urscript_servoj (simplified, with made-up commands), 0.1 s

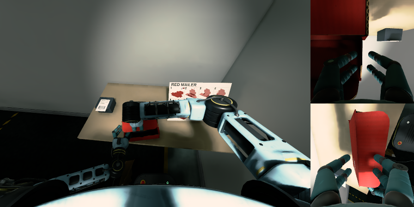R joints 70 2 -93 96 49 -88 -92, 410 98 205, 34 4 -94, -93 -11 -34, 52, tips 19 -34 131, 19 34 131, -19 34 131, -19 -34 131. L joints -1 48 -68 111 -69 -71 21, 400 200 128, 97 10 -21, -10 99 1, 24, tips 19 21 130, 19 -19 131, -19 -20 131, -19 19 131. Torso joints 838. Base. Head 0 52. Camera 129 2 731, 61 0 -79, 0 -100 0
right: servoj([1.2190, 0.0372, -1.6185, 1.6673, 0.8609, -1.5280, -1.6067])
right: rq_move(136)
right: set_thumb([0.019, -0.034, 0.131])
right: set_index([0.019, 0.034, 0.131])
right: set_middle([-0.019, 0.034, 0.131])
right: set_ring([-0.019, -0.034, 0.131])
left: servoj([-0.0151, 0.8354, -1.1940, 1.9413, -1.1963, -1.2416, 0.3645])
left: rq_move(201)
left: set_thumb([0.019, 0.021, 0.130])
left: set_index([0.019, -0.019, 0.131])
left: set_middle([-0.019, -0.020, 0.131])
left: set_ring([-0.019, 0.019, 0.131])
set_torso([0.838])
set_base([0.000, 0.000, 0.0000])
set_head([0.0013, 0.9075])

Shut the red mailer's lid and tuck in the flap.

right: servoj([1.2187, 0.0370, -1.6193, 1.6663, 0.8597, -1.5266, -1.6067])
right: rq_move(135)
left: servoj([-0.0775, 0.9542, -1.1765, 2.0520, -1.1458, -1.2544, 0.4313])
left: rq_move(185)
left: set_thumb([0.019, 0.023, 0.131])
left: set_index([0.019, -0.024, 0.131])
left: set_middle([-0.019, -0.023, 0.131])
left: set_ring([-0.019, 0.023, 0.131])
set_base([0.000, 0.000, -0.0004])
